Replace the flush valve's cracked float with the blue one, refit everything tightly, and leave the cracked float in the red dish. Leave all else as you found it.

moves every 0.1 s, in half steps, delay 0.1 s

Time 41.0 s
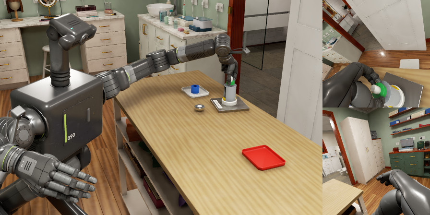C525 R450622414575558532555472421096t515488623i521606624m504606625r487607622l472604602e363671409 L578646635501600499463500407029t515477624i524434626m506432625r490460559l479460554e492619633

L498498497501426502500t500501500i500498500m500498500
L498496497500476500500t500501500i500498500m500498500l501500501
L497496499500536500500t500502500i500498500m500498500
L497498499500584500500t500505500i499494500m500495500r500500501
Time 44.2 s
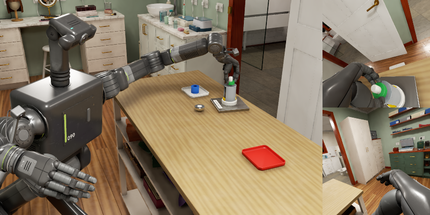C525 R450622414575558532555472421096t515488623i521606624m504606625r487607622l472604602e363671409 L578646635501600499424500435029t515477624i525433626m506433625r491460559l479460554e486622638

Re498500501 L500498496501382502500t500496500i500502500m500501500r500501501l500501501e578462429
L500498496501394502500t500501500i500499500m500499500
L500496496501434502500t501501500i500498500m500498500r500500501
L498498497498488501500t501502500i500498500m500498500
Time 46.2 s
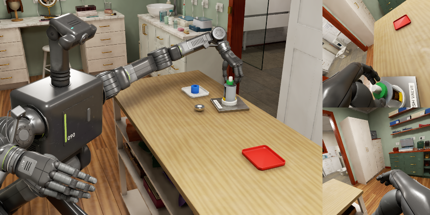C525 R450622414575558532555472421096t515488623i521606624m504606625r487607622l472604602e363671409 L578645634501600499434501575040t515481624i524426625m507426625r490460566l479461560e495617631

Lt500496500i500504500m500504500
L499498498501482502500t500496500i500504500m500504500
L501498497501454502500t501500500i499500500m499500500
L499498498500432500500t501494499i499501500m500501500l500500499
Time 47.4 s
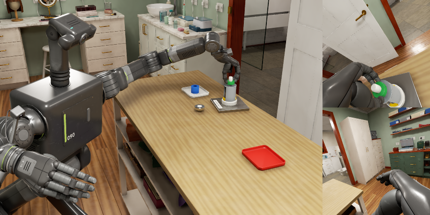C525 R450622414575558532555472421096t515488623i521606624m504606625r487607622l472604602e363671409 L578646635500600500412500452029t514475624i523431625m506432624r490460561l479460555e483623640

L502496496498384501500r500499497l500499498
Re498500501 L502496499499382503500e580460428
L501496497501394502500
L501490497501434502500t505484496i500506499r499499499l500499499
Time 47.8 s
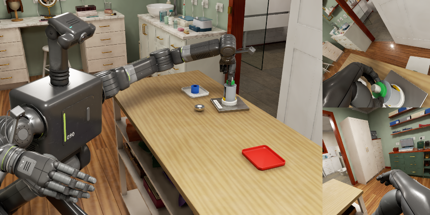C525 R450622414575558532555472421096t515488623i521606624m504606625r487607622l472604602e363671410 L578646635501600499477499403029t513476624i523432624m506432624r490459557l479459552e497617629

L501486497501476502500
hold
Lr500498499
hold
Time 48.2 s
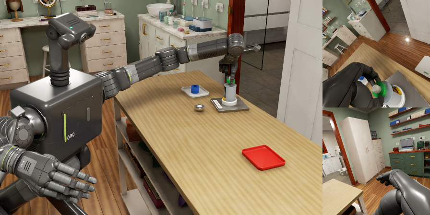C525 R450622414575558532555472421096t515488623i521606624m504606625r487607622l472604602e363671410 L578644635501600500506500400029t514475624i524431625m506432624r490458557l478458552e503614622

hold
L502488499498506501500
L500476500498512501500
L500458500498522501500
L497446499498530501500
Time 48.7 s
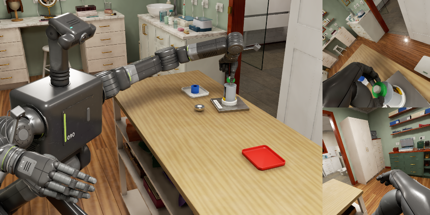C525 R450622414575558532555472421096t515488623i521606624m504606625r487607622l472604602e363671410 L578643635501600500503500400029t514475624i524431625m506432624r490457556l478458551e503614623

L487444501500536500500
L469452503500540500500t502488498m501504499l500500499
L434470508498540501500t501491498i499506499m501503499
L406490512498538501500
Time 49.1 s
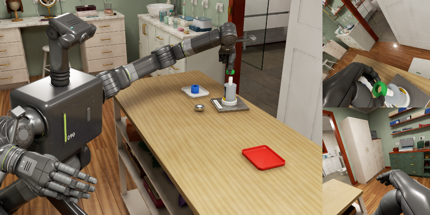C525 R450622414575558532555472421096t515488623i521606624m504606625r487607622l472604602e363671410 L575632635501600500477500403029t516475624i524430625m506432624r490457556l478458551e498613628

L400512514498538501500t501490498
L410534512499538503500t501488497i499507498m500505498e412564556
L430560509499538503500t501486497i498508498e414568543
L448582504499538503500t501485496m499506498e414570533
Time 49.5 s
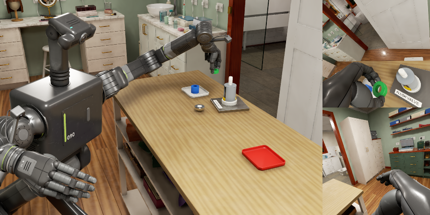C525 R450622414575558532555472421096t515488623i521606624m504606625r487607622l472604602e363671409 L556634638501600500452500413029t516475624i524430625m507432625r490457556l478458551e480624642

L461596501498538501500t501488497i499507499m500504499e413566527
L466604503498538501500t501490498i499506499m500503499e413558520
L469604503500534500500t501488498i499507499m500504499e416550513
L475592502500528500500t501487497i499508498m500505498e429540507
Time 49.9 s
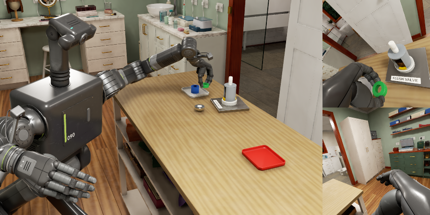C525 R450622414575558532555472421096t515488623i521606624m504606625r487607622l472604602e363671409 L547654640500600500429499429029t515475624i524430625m506432625r490457556l478458551e462638648

L484578501498516501500t501486496m500506498e452528502
L494560499498506501500t501489498i499506499m500504499
L501540497500502500500t500496500i500502500m500501500
L501528497t500501500i500499500m500499500
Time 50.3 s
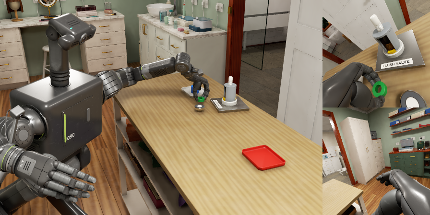C525 R449622414575558532555472421096t515488623i521606624m504606625r487607622l472604602e363671409 L543669640499600499421499439029t515475624i524430625m506432624r490457556l478458551e451644649

Lt500501500i500499500m500499500
Lt500502500i500498500m500498500
Lt500502500i500497500m500497500
Lt500506500i500494500m500494500r500501501l500501501
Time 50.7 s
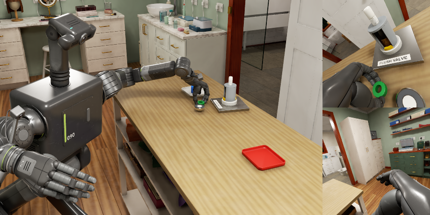C525 R450622414575558532555472421096t515488623i521606624m504606625r487607622l472604602e363671409 L543674640499600499420499440033t515477624i524429626m506430625r490457556l478458551e450644649

Lt500510500i500491500m500490500r500500503
Lr500501504l500501504
Lr500502507l501501504
L503500498r500502506l501501506
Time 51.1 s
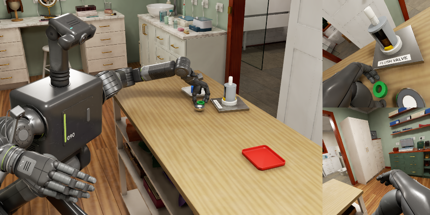C525 R450622414575558532555472421096t515488623i521606624m504606625r487607622l472604602e363671409 L543674640499600499420499440047t515484624i524421626m506422625r490457558l478459551e450644649

Lr500500503
Lr500500502l501501504
Lr500500502l500500502
hold
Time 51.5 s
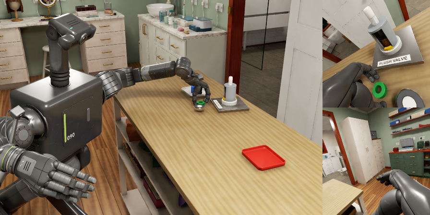C525 R450622414575558532555472421096t515488623i521606624m504606625r487607622l472604602e363671409 L543675640499600499420499440053t515487624i524419626m506419625r490459564l478461558e451644649

L501490497r500501501l500500501
L501474497r500501501
L503458498498498497500t500506500i500495500m500494500
L506448498495492492500t500511500i500489500m500489500e511502498
